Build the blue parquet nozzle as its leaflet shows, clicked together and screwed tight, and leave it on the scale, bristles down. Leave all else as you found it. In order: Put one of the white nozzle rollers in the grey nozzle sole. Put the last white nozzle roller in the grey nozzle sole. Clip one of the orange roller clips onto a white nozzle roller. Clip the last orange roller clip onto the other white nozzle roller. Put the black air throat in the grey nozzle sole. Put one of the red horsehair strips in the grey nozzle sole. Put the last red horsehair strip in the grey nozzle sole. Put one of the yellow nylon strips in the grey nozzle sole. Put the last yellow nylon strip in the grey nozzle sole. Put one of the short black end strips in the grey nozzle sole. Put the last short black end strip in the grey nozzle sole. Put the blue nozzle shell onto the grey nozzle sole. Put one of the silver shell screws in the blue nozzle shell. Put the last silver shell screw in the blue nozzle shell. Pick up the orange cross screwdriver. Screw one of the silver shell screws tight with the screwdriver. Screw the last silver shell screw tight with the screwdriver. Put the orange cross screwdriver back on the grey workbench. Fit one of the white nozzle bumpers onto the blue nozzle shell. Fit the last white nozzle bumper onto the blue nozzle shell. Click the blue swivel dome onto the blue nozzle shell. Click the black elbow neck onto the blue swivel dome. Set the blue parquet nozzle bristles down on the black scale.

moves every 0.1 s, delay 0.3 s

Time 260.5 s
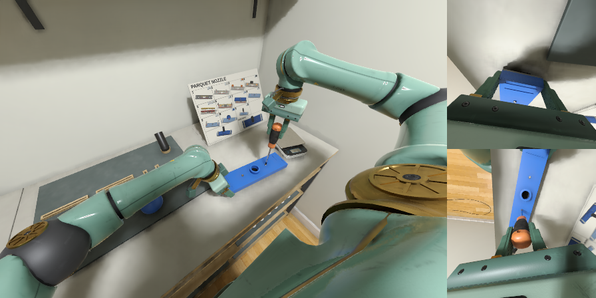C544 R543579351499600499422499562031e607539319 L502626329537590521451500587079e436566262 E463544

hold
R500498500500498500500
R500495500500495500500
R500494500500489500500
R501496499499480500500
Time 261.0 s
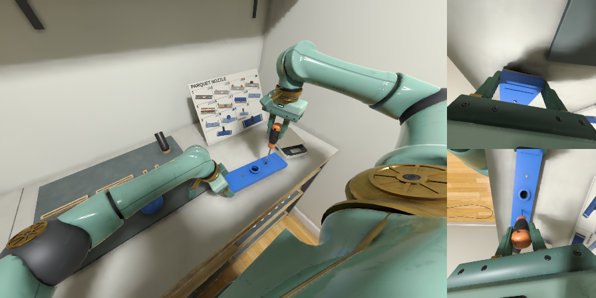C544 R543579351499600499423499563031e607539319 L502626329537590521451500587079e436566262 E463544

R501499499499465500500
R501500500500451500500
R501500500500445500500
R501499500499444499500
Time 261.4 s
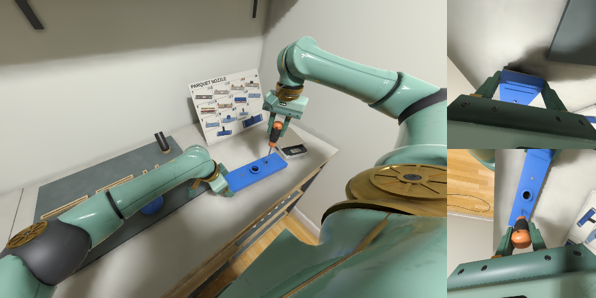C544 R543578351499600498407500537031e607539320 L502626329537590521451500587079e436566262 E463544

R501500500499443499500
R501500501500443500500
R501499501500443500500
R501499501500443500500
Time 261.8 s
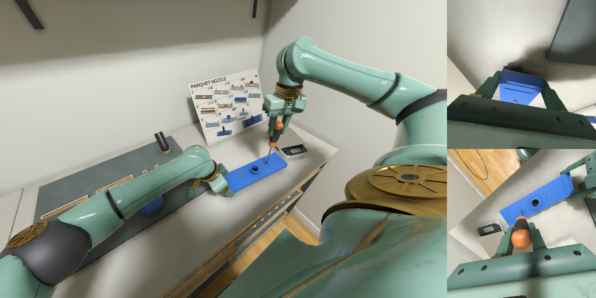C544 R543578351501600498410500457031e606540320 L502626329537590521451500587079e436566262 E463544

R501500501499443500500
R501500501499443499500
R500500501500443499500
R499499501500443500500
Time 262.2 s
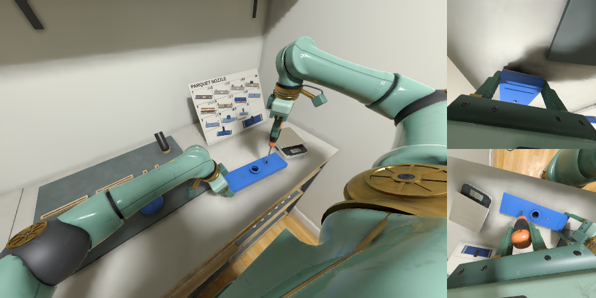C544 R544578352501600500472500404031e606540320 L502626329537590521451500587079e436566262 E463544

R499499500500444500500
R499499500499444500500
R499500500499443500500
R499500500499443500500
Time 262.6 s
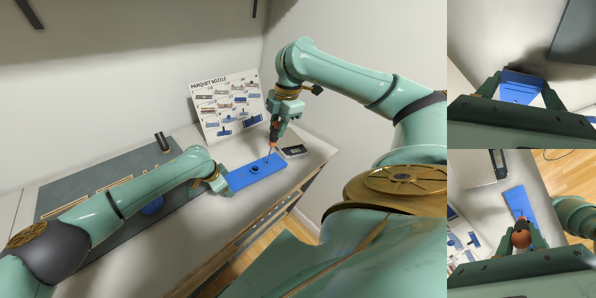C544 R544578352502600501552500415031e606540321 L502626329537590521451500587079e436566262 E463544

R499499500500443500500
R499499500500443500500
R499499500500443500500
R499500499499443500500
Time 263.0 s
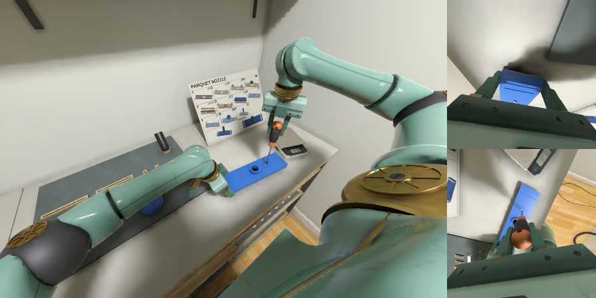C544 R543578352501600502598500481031e606541320 L502626329537590521451500587079e436566262 E463544

R499500499499443500500
R500501499499445500500
R500502499500456500500
R500503499500471500500
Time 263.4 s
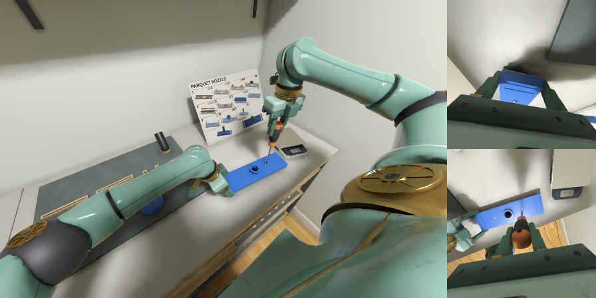C544 R543578352499600502580500561031e606541320 L502626329537590521451500587079e436566262 E463544

R500503499500494500500
R500503500500516500500
R501503501500536500500
R501503501500550500500
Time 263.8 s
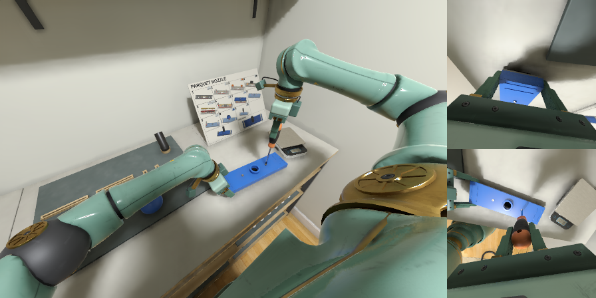C544 R543579352498600501548500588031e607540320 L502626329537590521451500587079e436566262 E463544

R501502501501556500500
R501502501501558500500
R501502501500558500500
R501502500500558499500
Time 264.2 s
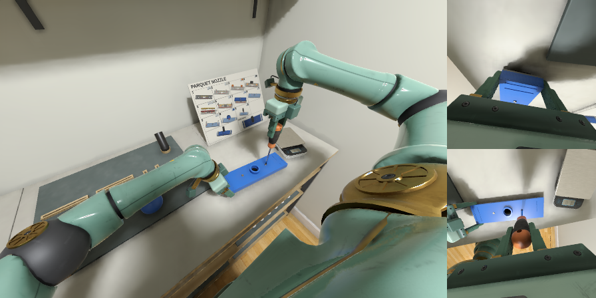C544 R543579352499600502591500541031e607540320 L502626329537590521451500587079e436566262 E463544

R501502500501557499500
R502502500501557500500
R502502500500558500500
R502502500500558499500
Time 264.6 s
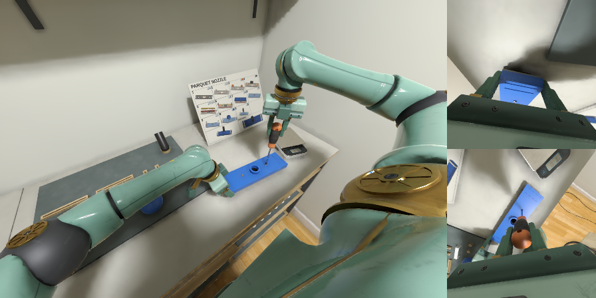C544 R543579352500600502592500460031e606540320 L502626329537590521451500587079e436566262 E463544

R501502499500558499500
R501502498501558500500
R501502498501557500500
R501502499500557500500
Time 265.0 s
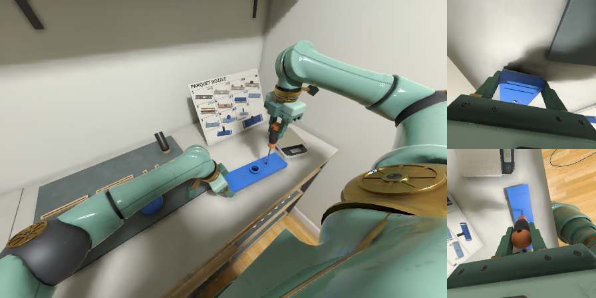C544 R544579352501600501531500405031e606540320 L502626329537590521451500587079e436566262 E463544

R500502499499558500500
R500502499500558500500
R500502499500557499500
R500502499500558500500
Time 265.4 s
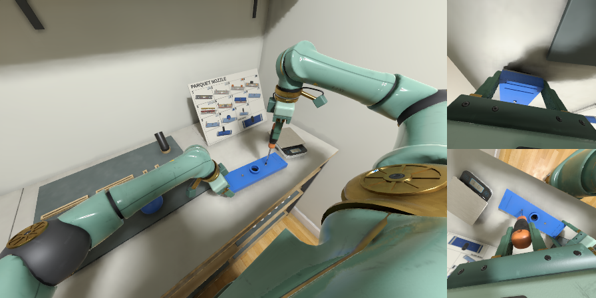C544 R544579352501600500450500413031e607540320 L502626329537590521451500587079e436566262 E463544

R499502499500558500500
R499502499500558500500
R499502500500557500500
R499502500500555500500
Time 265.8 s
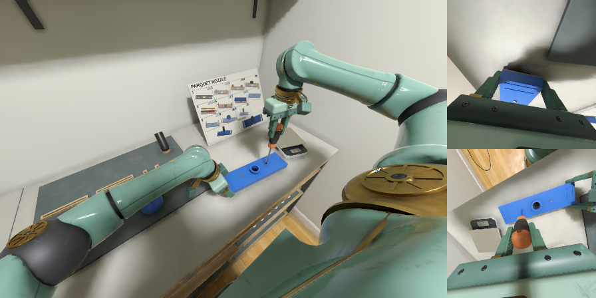C544 R544579351500600499405499469031e607539320 L502626329537590521451500587079e436566262 E463544

R499502500500545500500
R499502500500532500500
R500502500500517500500
hold
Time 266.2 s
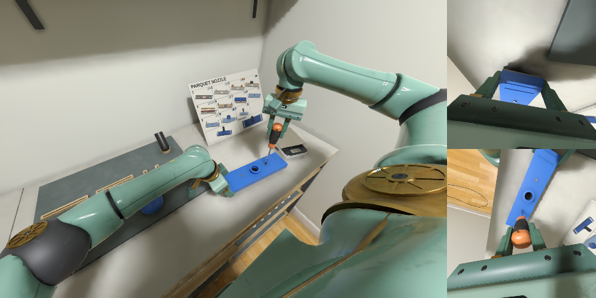C544 R543579351499600499415499552031e607539319 L502626329537590521451500587079e436566262 E463544

hold
hold
R500498500500498500500
R500495500500495500500
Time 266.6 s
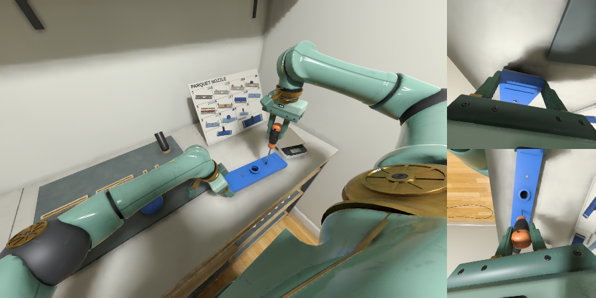C544 R543579351498600499423499564031e607539319 L502626329537590521451500587079e436566262 E463544

R500495500500489500500
R500497499499481500500
R501498500499465499500
R501499500500451499500
R502500500500445500500
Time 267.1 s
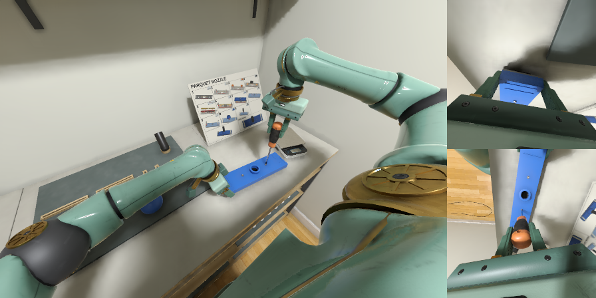C544 R543578351498600499416499554031e607539320 L502626329537590521451500587079e436566262 E463544

R502500500499444500500
R501499500499443500500
R501500501500443499500
R501500501500443499500
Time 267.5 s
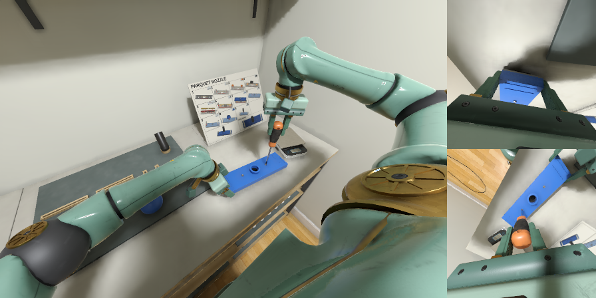C544 R544578351500600498401500487031e606540320 L502626329537590521451500587079e436566262 E463544

R501499501499443500500
R500499501499443500500
R500500501499443500500
R500500500500443500500e501497499
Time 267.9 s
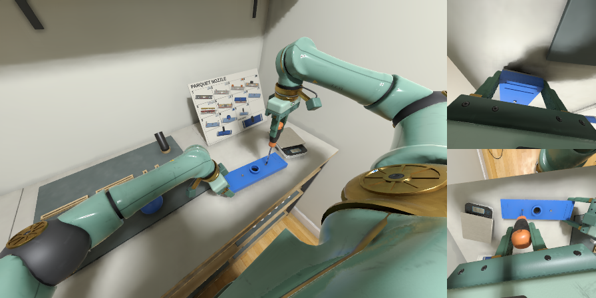C544 R544578352502600499443501418031e606541321 L502626329537590521451500587079e436566262 E463544

R500500500500443500500
R499499501500443500500
R499500501499443500500
R499499501499444500500
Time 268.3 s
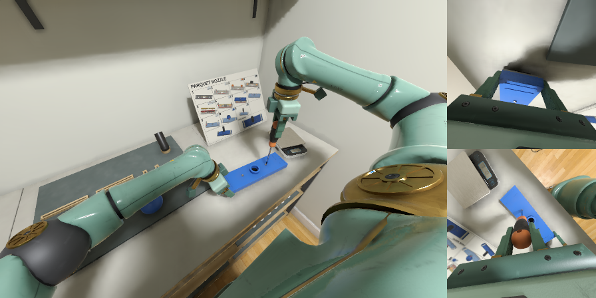C544 R544578352502600500513500401031e606541321 L502626329537590521451500587079e436566262 E463544

R499499500500444500500
R499499500500443500500
R499500500500443500500
R499500499499443500500
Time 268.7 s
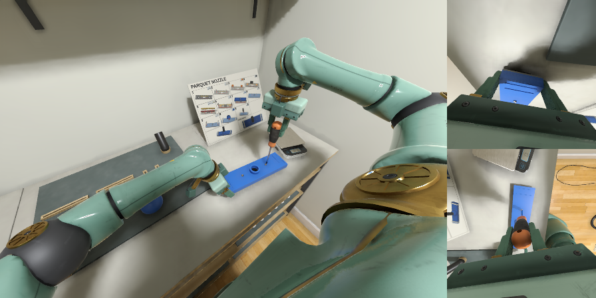C544 R543578352501600501582500443031e606542321 L502626329537590521451500587079e436566262 E463544

R499499499499443500500
R499500499500443500500e501498499
R499501499500445500500
R500502499500455500500
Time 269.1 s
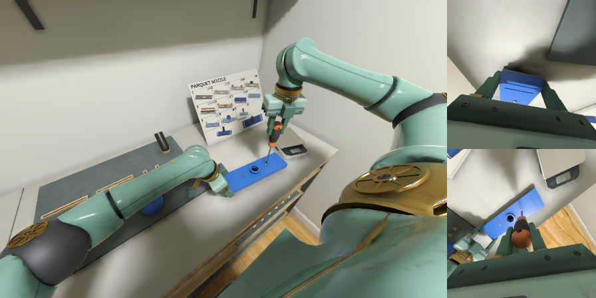C544 R543578352499600502594500533031e606542320 L502626329537590521451500587079e436566262 E463544

R500503499499471500500
R500503499499494500500
R500502500500516500500
R501502501501537500500
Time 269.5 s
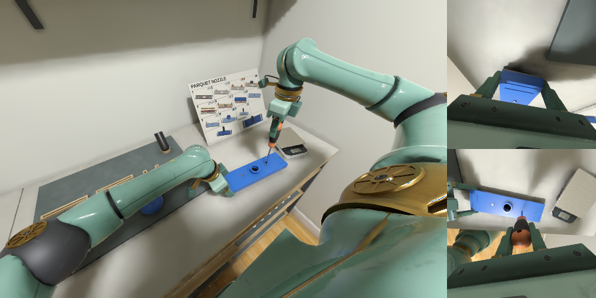C544 R543579352498600502550499587031e607541320 L502626329537590521451500587079e436566262 E463544

R501503501501550500500
R501502501500556500500
R501502501500557500500
R501502501501557500500
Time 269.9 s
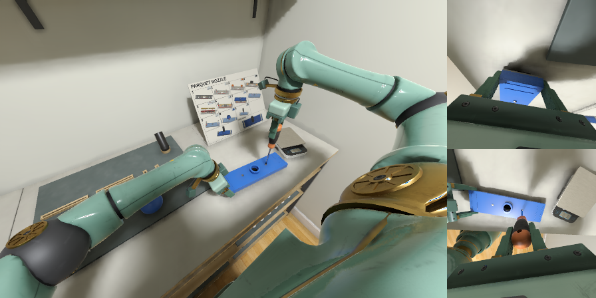C544 R543579352498600502574500567031e607540320 L502626329537590521451500587079e436566262 E463544

R501502500501557500500
R502502500501558499500
R502502500500558499500
R502502500500557500500
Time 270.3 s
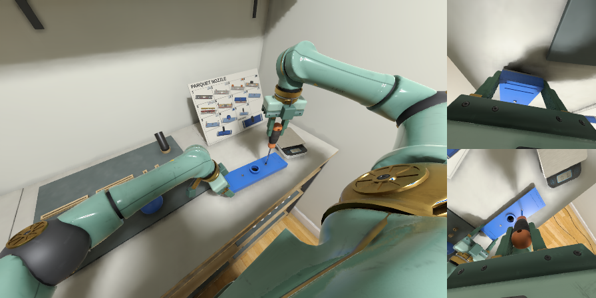C544 R543579352499600502600501490031e607540320 L502626329537590521451500587079e436566262 E463544

R502502500500557500500
R502502499500558499500
R501502499500558499500
R501502499500557499500
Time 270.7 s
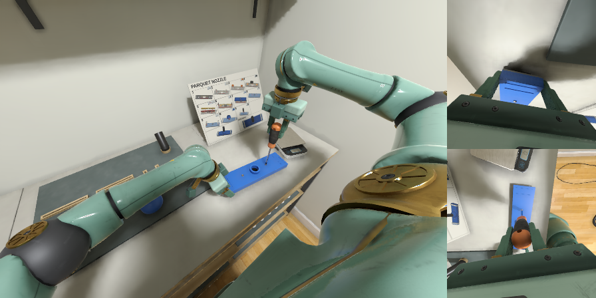C544 R544579352501600501560501420031e607540320 L502626329537590521451500587079e436566262 E463544

R501502499500557500500
R501502498500557500500
R500502498500558499500
R500502499500558499500
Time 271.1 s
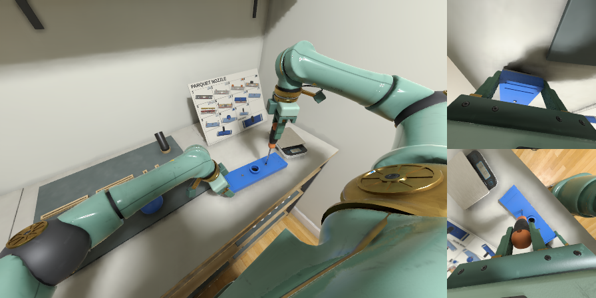C544 R544579352501600500480500402031e606540320 L502626329537590521451500587079e436566262 E463544

R500502499500557500500
R500502499500557500500
R499502499500558500500
R499502500500558500500
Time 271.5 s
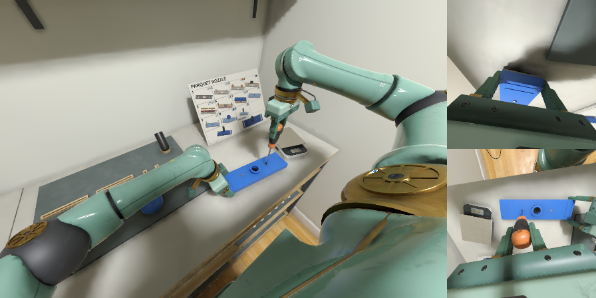C544 R544579351500600499414500449031e607540320 L502626329537590521451500587079e436566262 E463544

R499502500500555500500
R499502500500545500500
R500502500500531500500
R500502500500517500500
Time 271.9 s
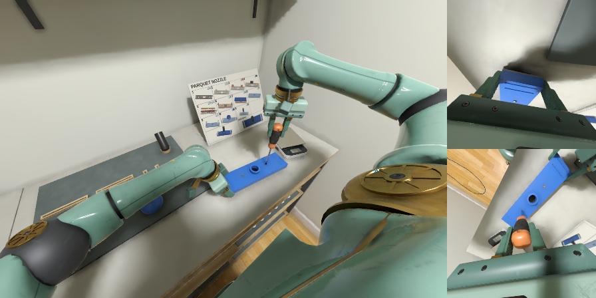C544 R543580351499600499402499520031e607539319 L502626329537590521451500587079e436566262 E463544

hold
hold
hold
hold
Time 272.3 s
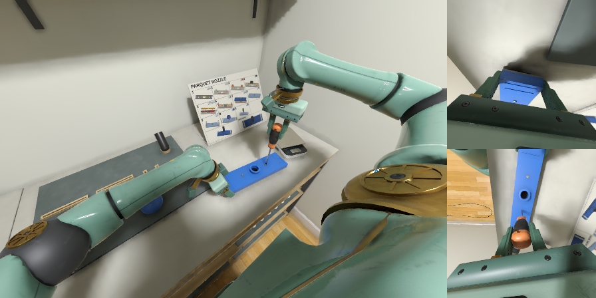C544 R543580351498600499423499564031e607539319 L502626329537590521451500587079e436566262 E463544

R500498500500498500500
R500495500500494500500
R500495500499488500500
R501497500499481500500
R501498500500466499500
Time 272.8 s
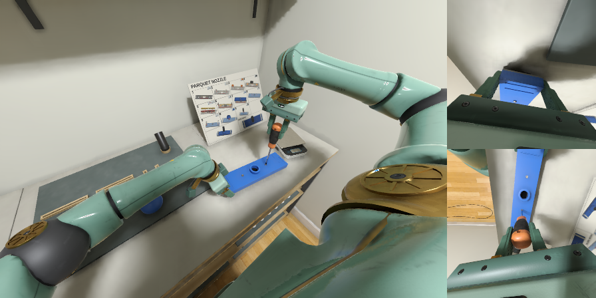C544 R543579351498600499422499563031e607539319 L502626329537590521451500587079e436566262 E463544

R501499500500451499500
R501500500499444500500
R502500500499443500500
R502500500500443500500
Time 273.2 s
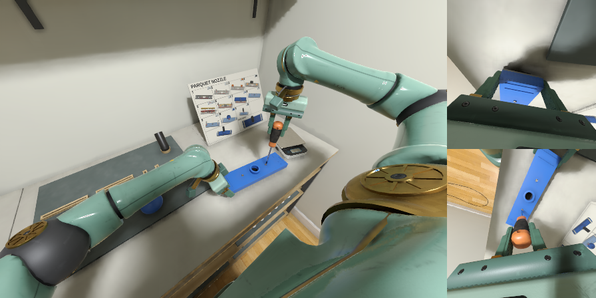C544 R543578351500600498402500518031e606540320 L502626329537590521451500587079e436566262 E463544

R501499501500444500500
R501500501499444499500
R500500501499443499500
R500500501499443500500
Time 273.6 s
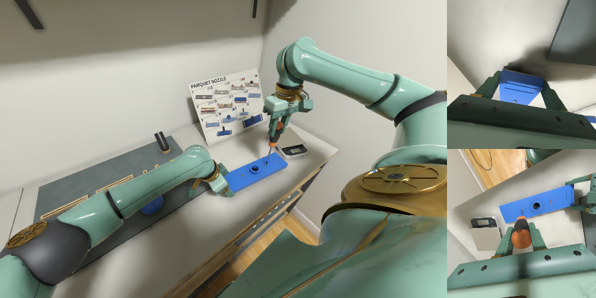C544 R544578351501600499421500439031e606541320 L502626329537590521451500587079e436566262 E463544

R500499501500443500500
R500499501500443500500
R500500500500443500500
R500500501499443500500
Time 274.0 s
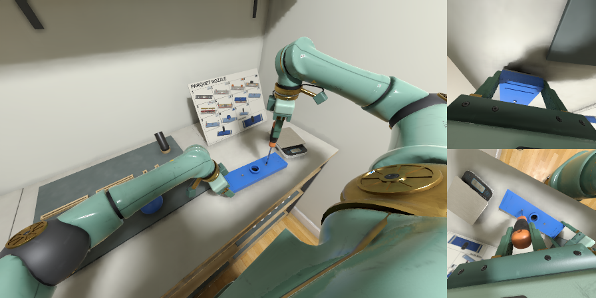C544 R544578352502600500492500400031e605542321 L502626329537590521451500587079e436566262 E463544

R499499501499443500500
R499499501500443500500
R499500500500443500500
R499500500500443500500
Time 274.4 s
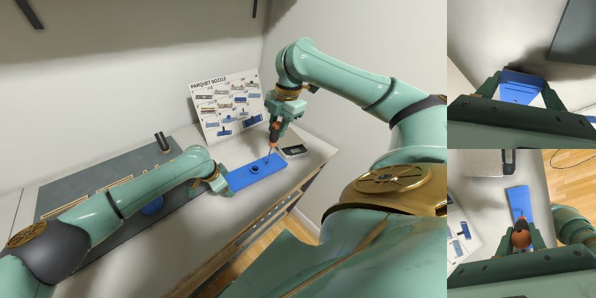C544 R544578352502600501561500421031e605543321 L502626329537590521451500587079e436566262 E463544

R498500500499443500500e500506500
R499500499499443500500
R499499499500444500500e499506500
R499500499500444500500e499504500
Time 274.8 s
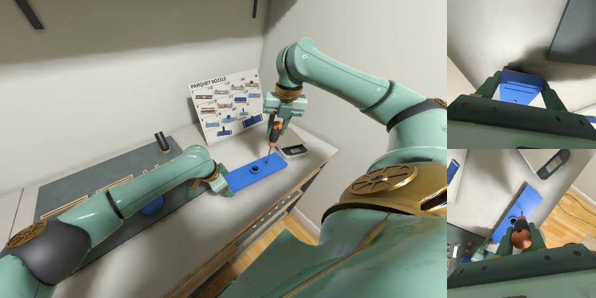C544 R543578352500600502600500503031e605545321 L502626329537590521451500587079e436566262 E463544

R499501499500445500500e501501499
R500503499499455500500
R500503499500471500500e499503500
R500503500500494500500e503494498
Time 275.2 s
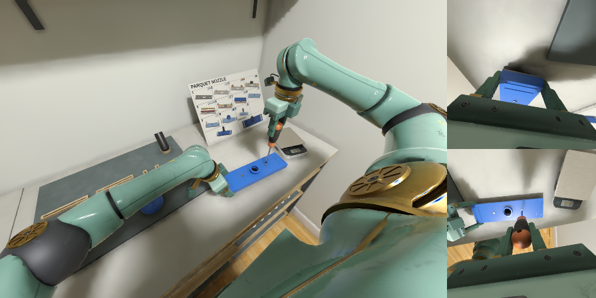C544 R543579352498600502566500575031e605547321 L502626329537590521451500587079e436566262 E463544

R500502500500516500500
R500502501500537500500
R501502501500550500500
R501502501501556500500
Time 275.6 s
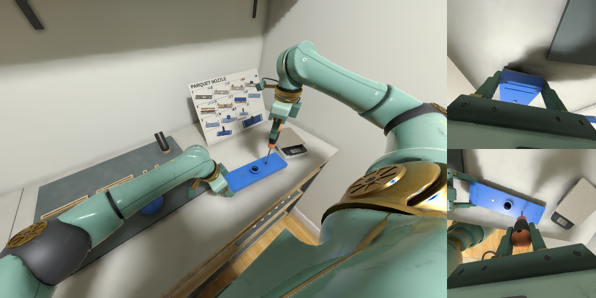C544 R543580352498600501555500583031e606546320 L502626329537590521451500587079e436566262 E463544

R501502501501557500500
R502502501500557500500
R502502501500557500500
R502502500500557499500
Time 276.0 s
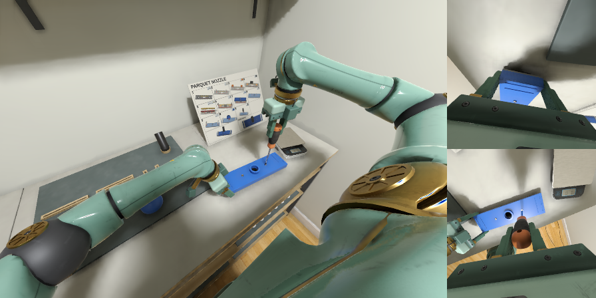C544 R543580352499600502598500521031e607541320 L502626329537590521451500587079e436566262 E463544

R501502500500557499500
R502502499501557499500
R502502499501557500500
R502502499500557500500
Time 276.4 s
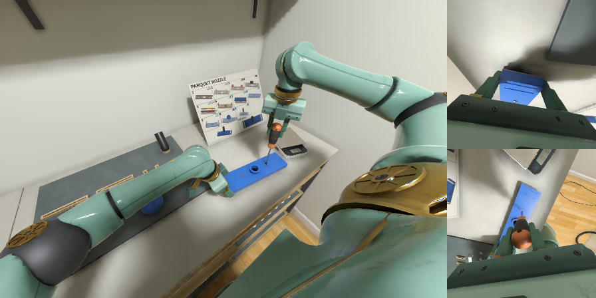C544 R543580352501600502581501441031e606541320 L502626329537590521451500587079e436566262 E463544

R501502500500557499500
R501502499500557499500
R501502499500558500500
R501502499500558500500
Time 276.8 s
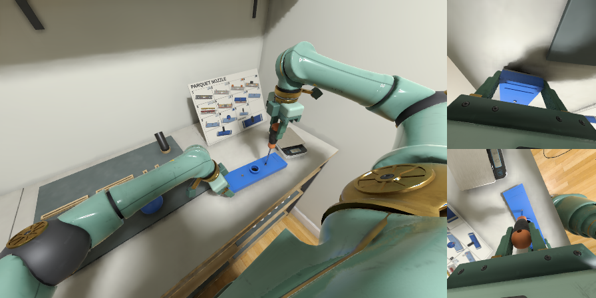C544 R544580352501600501511501401031e606541320 L502626329537590521451500587079e436566262 E463544

R500502499500557499500
R500502499500557499500
R500502499500557500500
R500502499500557500500
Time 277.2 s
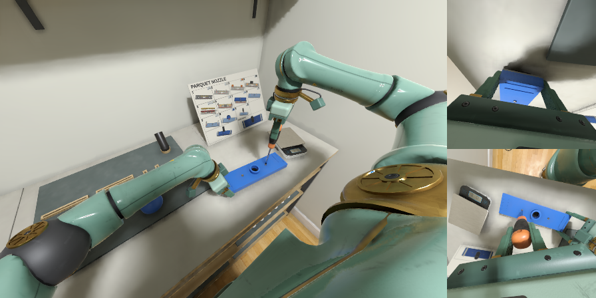C544 R544580352501600499433500426031e606541320 L502626329537590521451500587079e436566262 E463544

R499502499500558500500
R499502499500558500500
R499502500500556500500
R499502500500545500500
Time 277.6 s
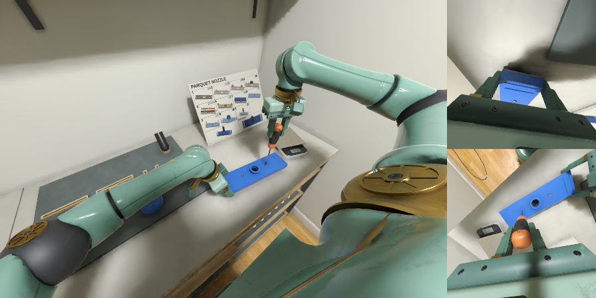C544 R543580351500600498400500499031e607540320 L502626329537590521451500587079e436566262 E463544

R500502500500532500500
R500502500500518500500
hold
hold
